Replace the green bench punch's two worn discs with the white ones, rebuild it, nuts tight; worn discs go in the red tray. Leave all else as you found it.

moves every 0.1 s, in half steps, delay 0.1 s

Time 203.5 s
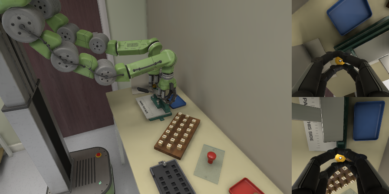C534 R523653464500600500598500520000t519491647i518498643m482511648r482504642e450593439 L507652508500600500461500408000t520498642i518491647m482502642r482510647e430583512

R496498501500570500500r500526479 L499500498500566500500i500541471
L499500498500526500500r500458470
Lt498484489
hold
R499500498500500500500 L498500501500500500500
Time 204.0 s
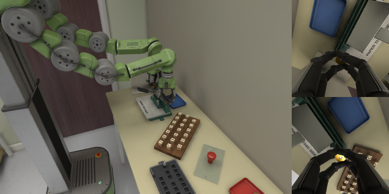C534 R523652464500600500598500480000t519490647i518498642m482512648r482505642e450593440 L507652508500600500429500430000t520496641i518490648m482503642r482511648e430582512

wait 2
L499500498
R497498499500500500500i500473478r500525479 L498498501500500500500
Rt500530481m500457470
Rt500529481i500474479m500458470r500524479 Lt498484489i500542470m500526479r500458470
Ri500475479m500459470r500523479 Lt498485488i500541470r500459470
